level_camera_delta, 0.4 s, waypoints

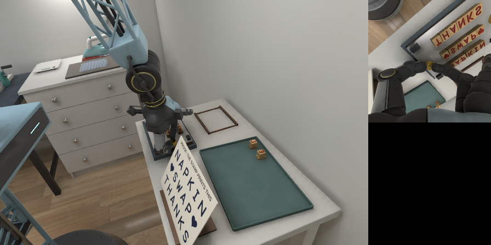R -96 461 570, 8 97 23, 32 -24 92, 10, tips 0 -19 159, 30 125 157, 0 14 159, -30 125 157. Base. Camera 502, -7 57 82, 99 12 0

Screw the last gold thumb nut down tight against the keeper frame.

R500500500500500500502t500503497i500500501m500507504r500500500 B500500500
